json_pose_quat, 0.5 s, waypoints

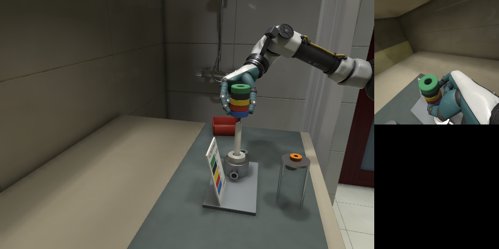R 578 -297 196, -1 73 -68, 100 1 0, 24, tips 17 20 124, 16 72 126, 7 45 62, -10 43 56, -22 42 51. Base. Camera 718 346 410, -2 -93 -37, -100 2 -1
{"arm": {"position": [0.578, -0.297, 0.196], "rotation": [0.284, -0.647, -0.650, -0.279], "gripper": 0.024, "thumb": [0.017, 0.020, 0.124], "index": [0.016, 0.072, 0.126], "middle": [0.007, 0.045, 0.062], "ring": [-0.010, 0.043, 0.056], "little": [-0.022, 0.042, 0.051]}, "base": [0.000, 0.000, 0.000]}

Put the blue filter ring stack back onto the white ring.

{"arm": {"position": [0.578, -0.297, 0.172], "rotation": [0.284, -0.647, -0.650, -0.280], "gripper": 0.009, "thumb": [0.018, 0.041, 0.119], "index": [0.018, 0.051, 0.120]}}
